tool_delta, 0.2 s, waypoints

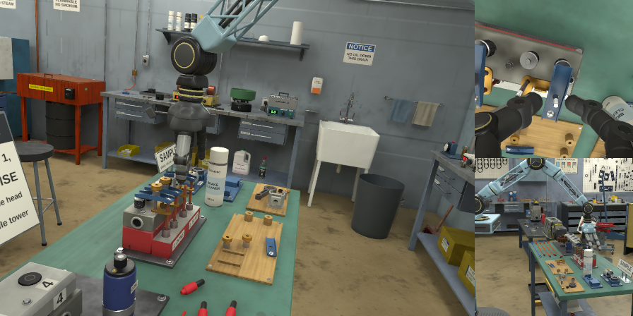R -102 276 823, -1 100 0, 1 0 100, 28, tips 0 -27 175, 30 124 158, 0 25 178, -30 122 159. Camera 415, 3 27 96, 99 -12 0

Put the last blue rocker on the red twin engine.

R500500491500500499505t500497500i500500499m500502500r500502498
